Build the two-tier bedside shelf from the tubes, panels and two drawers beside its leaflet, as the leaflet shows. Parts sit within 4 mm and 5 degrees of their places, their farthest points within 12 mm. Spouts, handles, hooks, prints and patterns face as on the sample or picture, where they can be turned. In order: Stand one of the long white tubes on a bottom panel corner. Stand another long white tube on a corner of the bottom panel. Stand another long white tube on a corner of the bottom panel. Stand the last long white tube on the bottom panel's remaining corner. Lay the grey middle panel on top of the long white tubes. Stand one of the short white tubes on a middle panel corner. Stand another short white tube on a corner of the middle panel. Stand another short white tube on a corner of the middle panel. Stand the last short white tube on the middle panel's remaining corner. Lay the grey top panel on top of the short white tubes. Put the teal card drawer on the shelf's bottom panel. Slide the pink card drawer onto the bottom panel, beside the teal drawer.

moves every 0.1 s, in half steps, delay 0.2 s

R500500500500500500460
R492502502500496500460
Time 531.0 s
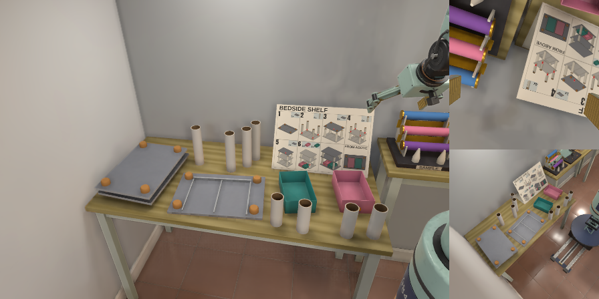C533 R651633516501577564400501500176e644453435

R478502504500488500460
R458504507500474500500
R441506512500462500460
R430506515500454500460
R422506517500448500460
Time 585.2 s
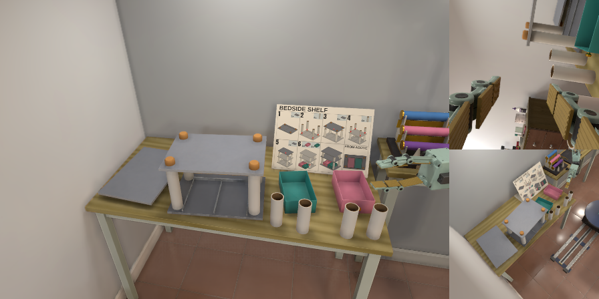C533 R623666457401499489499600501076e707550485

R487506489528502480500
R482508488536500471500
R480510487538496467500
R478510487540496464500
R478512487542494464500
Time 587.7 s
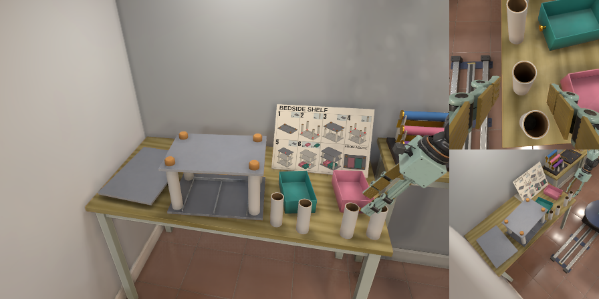C533 R608677439456587520541500591076e638485435

R472554512500498500500
R466566513
R464568514
R468562513502498499500
R477544508
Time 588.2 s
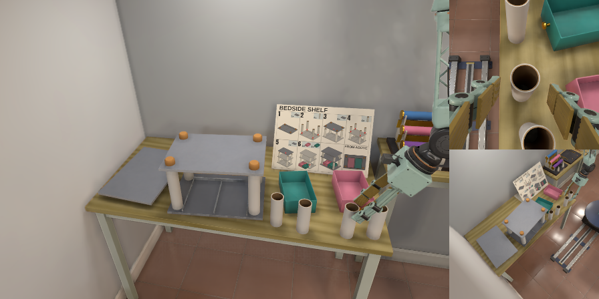C533 R601690442456588519540501592076e629500441

R485528506
R492514502
hold
hold
hold
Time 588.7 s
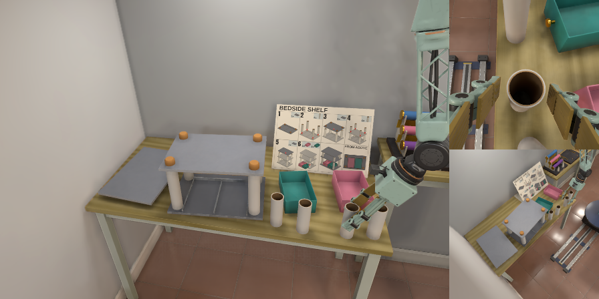C533 R597698443456588519539500592076e624507443

R500500500500500500466
hold
hold
hold
hold
hold
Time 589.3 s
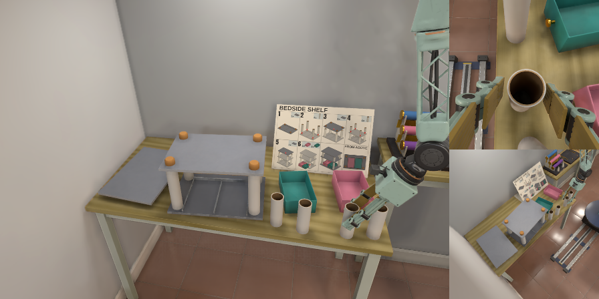C533 R597698443456588519539500592050e624507443

R500496500
R501482502
R501462502
R497436503
R490416509
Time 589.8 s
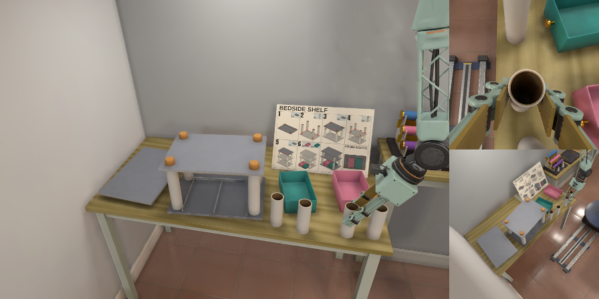C533 R598694443456587519539500592042e625503441

R476412525503500497500
R460418544507502496500
R444432559507504496500
R436442568507506496500
R432448571509508495500
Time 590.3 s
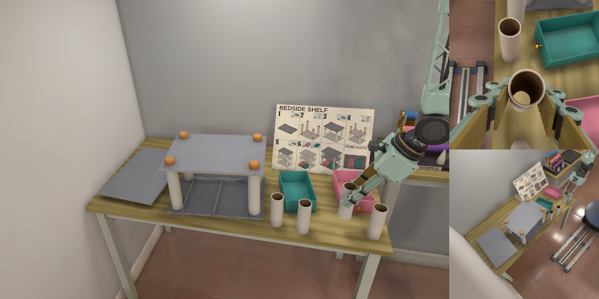C533 R591674450457588522540496592042e631481425

R432450569510508497500
R434448570508510498500
R433448572506512498500
R432448571504512501500
R434448568504512501500
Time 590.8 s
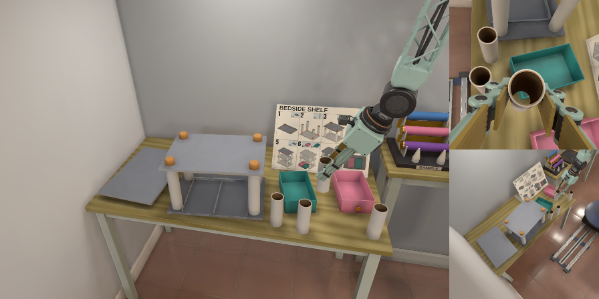C533 R574660469463588529546490588042e629473415

R434450570504514501500
R434450568503514503500
R433448572501514504500
R435448574501514504500
R433448574500514506500
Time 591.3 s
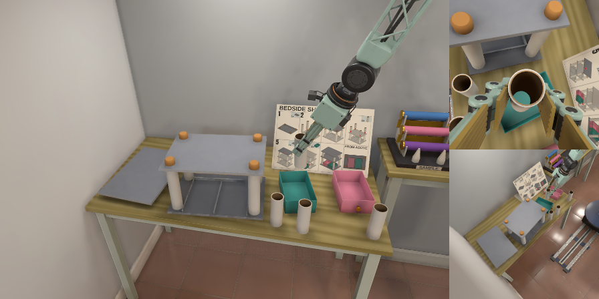C533 R557647487467588535556489582042e626473411

R438446577498514507500
R438448577498514507500
R435450572498512509500
R435452572498512509500
R439458571498512509500
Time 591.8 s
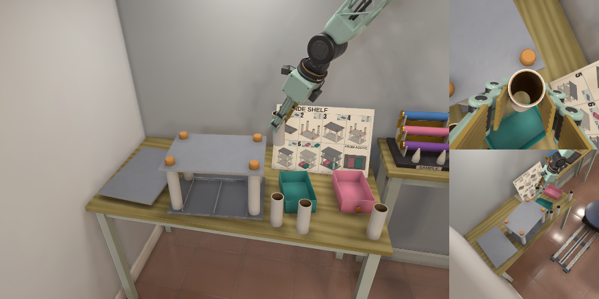C533 R539633506469588535567494574042e623477414

R447490556498510509500
R461526540500508508500
R479540522
R494532508
R502518499
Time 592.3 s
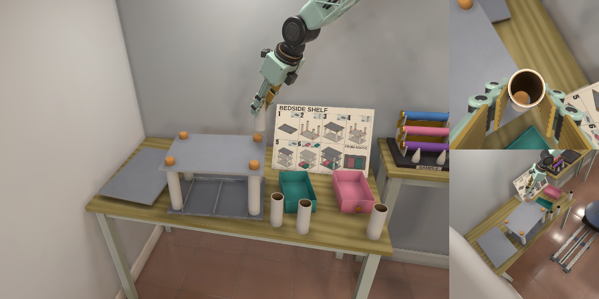C533 R525630520468588534573500568042e617487421

hold
hold
hold
R501512498
R501522496
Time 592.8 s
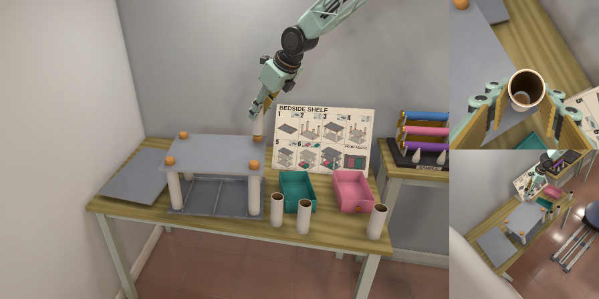C533 R525633521467587536573500568042e617488421

R499526498
R500524500
R500524500
R502530499
R502534499
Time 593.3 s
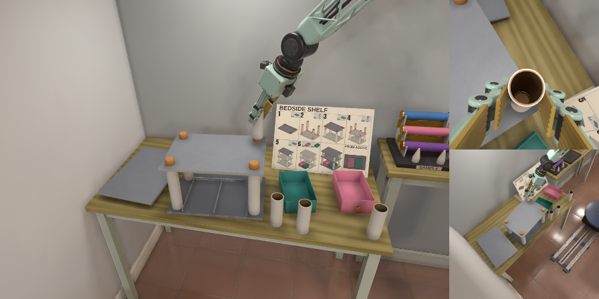C533 R525638520467587536573500568042e615491423

R502532499
R500522500
hold
hold
R502510499
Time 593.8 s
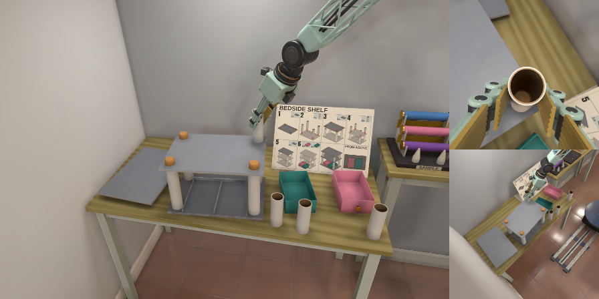C533 R525643520466587536573500568043e614493424

R502508499499500498533
R502504499
R500500500
hold
R500494500
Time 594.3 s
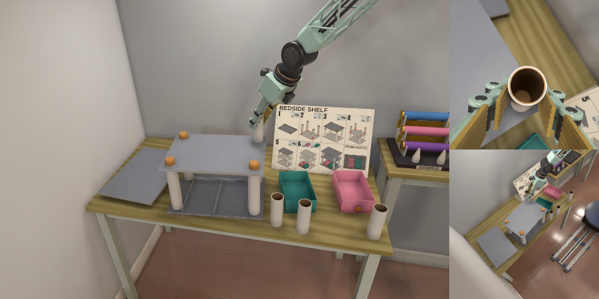C533 R525644520467587536573500568049e614493424

R507484494
R513468486
R524450468
R532446452500498500500
R537472430501492498500
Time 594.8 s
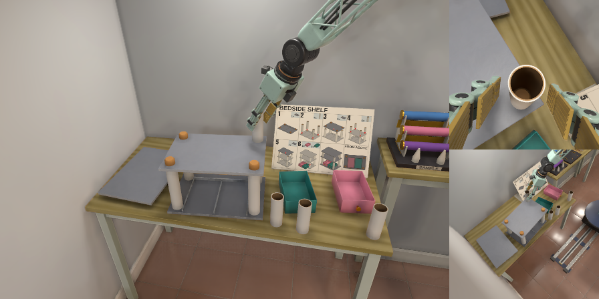C533 R527639518467587536573500568076e617487420

R537508415503488495500
R533540410505486496500
R531554410505486496500
R529564415506486498500
R528568420504486501500
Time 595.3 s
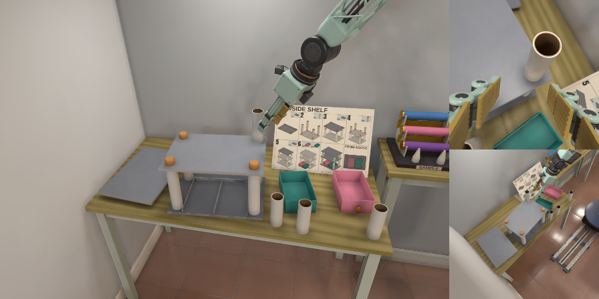C533 R537640496464585537566495575076e621476411

R528570420503486503500
R522570415502484506500
R521574419502484506500
R522574423500486506500
R522574423496488507500
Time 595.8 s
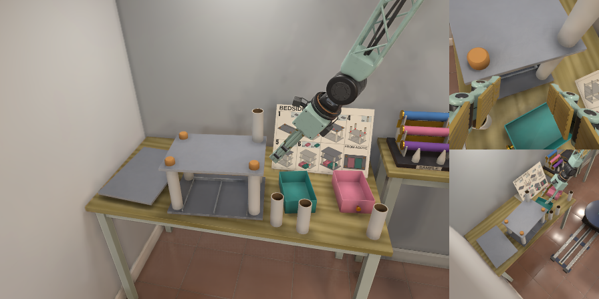C533 R544658475455582537556493583076e616480412

R521572426496488507500
R519566435496488507500
R516556446495490505500
R512540461495494504500
R508526475495496504500
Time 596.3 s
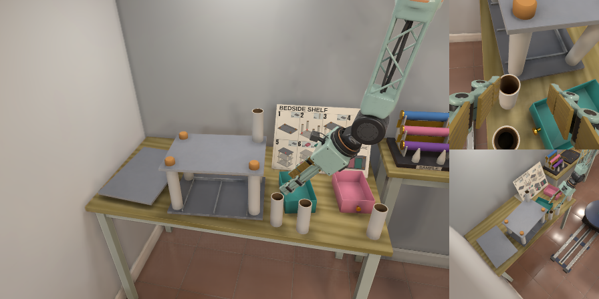C533 R549674458447579532548497587076e608492417

R503512489
hold
hold
hold
hold
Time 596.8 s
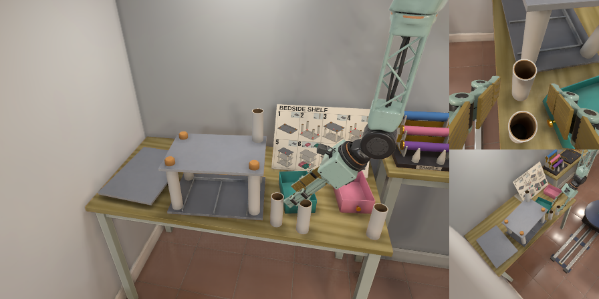C533 R551679454445578529547500589076e607495419

hold
R491514505
R480528510
R465550516499498498500
R458560520
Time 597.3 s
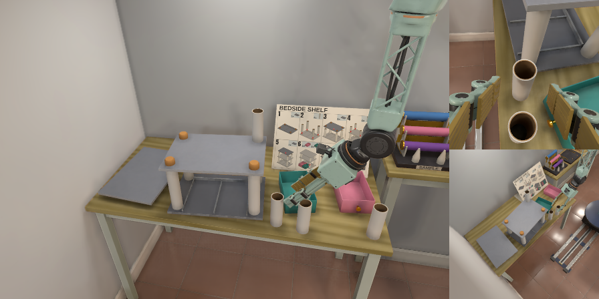C533 R549680454445579529546500589076e606498420

R456562522500498500500
R462554519
R473538514
R482526509
R493512504
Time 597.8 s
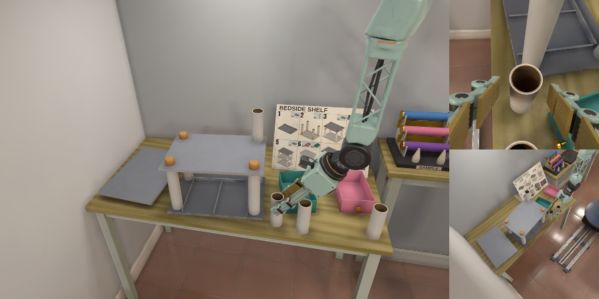C533 R539695459445579527545500589076e598512425

hold
hold
hold
R498500501500500500466
hold
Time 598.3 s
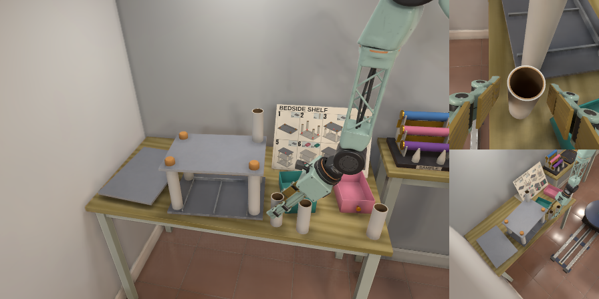C533 R538698460445579528545500589076e597514425

hold
hold
hold
hold
hold
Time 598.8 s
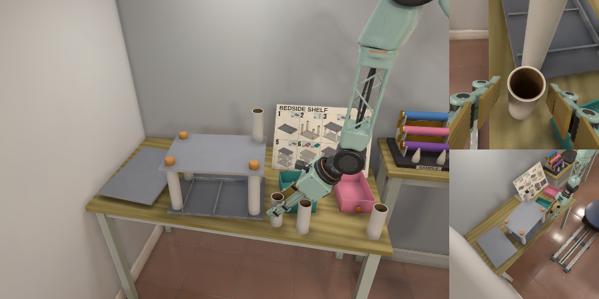C533 R537698460445579528545500589061e597514425

hold
R500490500
R500472500
R499448498
R499424496
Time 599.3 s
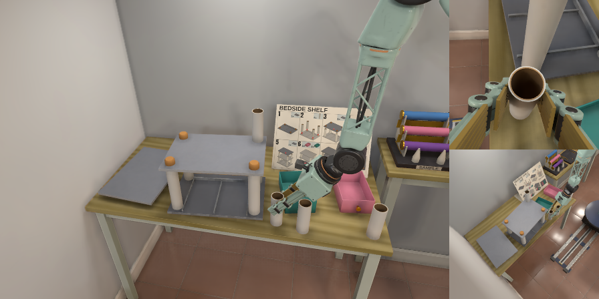C533 R537694460445579528545500589043e598512424

R496404493501498496500
R492396486500496494500
R486394479501494489500
R482396474503494487500
R476396471502494485500
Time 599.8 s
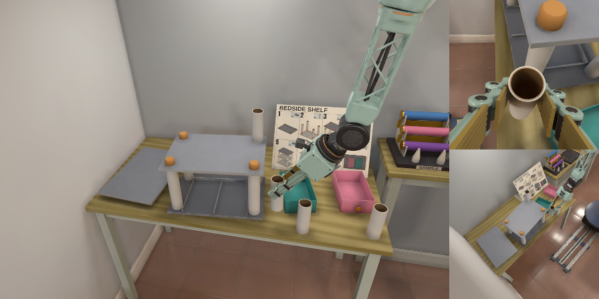C533 R536671457447581527543498590043e606490412

R470398475503494487500
R465400485505496486500
R459400493505498488500
R450404506506498490500
R444410522504500493500
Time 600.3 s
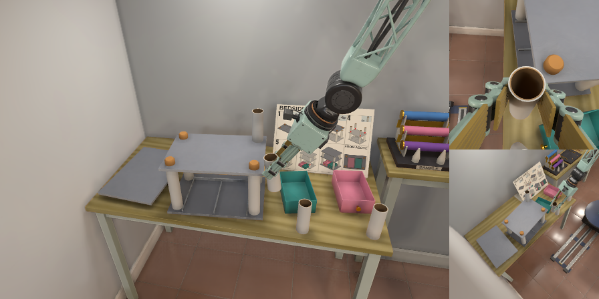C533 R528644452456586528538490592043e613470393

R437422536505502495500
R431434550504504499500
R431446567505504503500
R430458575505506505500
R431470581506506507500
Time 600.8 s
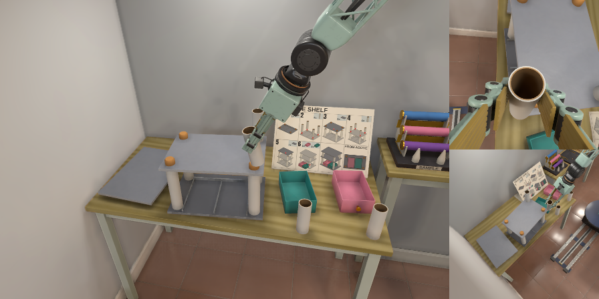C533 R511624462461587531539485591043e613468389

R433482587507506509500
R432488591507508511500
R431492588507508511500
R433494587507508509500
R433496589505508509500
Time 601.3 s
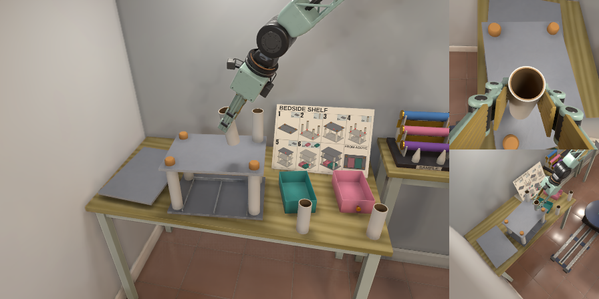C533 R493619484460585535545485588043e605480398

R429498588505508511500
R429500588505508511500
R428502586503510512500
R428506586501510512500
R425510583501510512500
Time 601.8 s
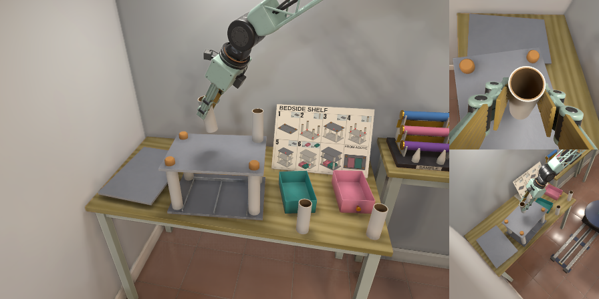C533 R474618506459583538553487584043e595499409

R427512580499510513500
R430518575499510513500
R439522566499508513500
R443524557500506515500
R453536548500506515500
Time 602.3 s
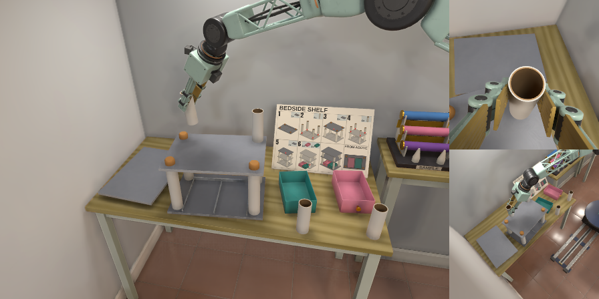C533 R455621526457582537560496580043e584530421

R464556537501504512500
R477562523503502510500
R489546511
R497524505
R499514502
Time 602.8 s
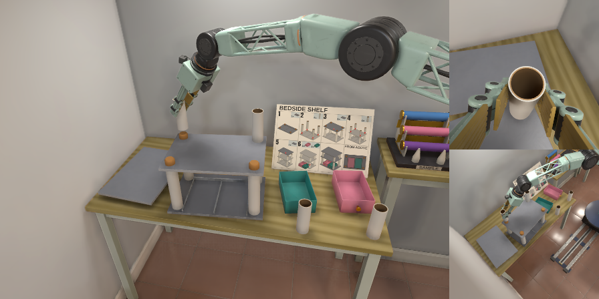C533 R449632532453579538563500578043e580552427

hold
hold
hold
R500502500
R500510500
R499518498
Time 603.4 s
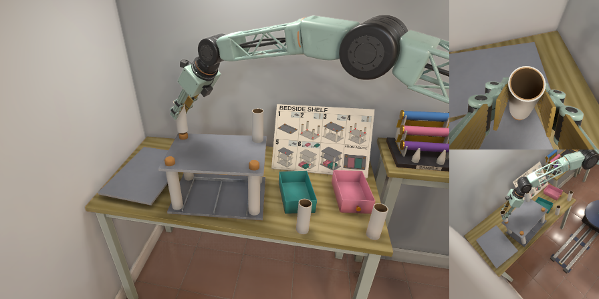C533 R449633533452579539563500578043e580551427

R499522498
R500520500
R500520500
R500524500
R501526498
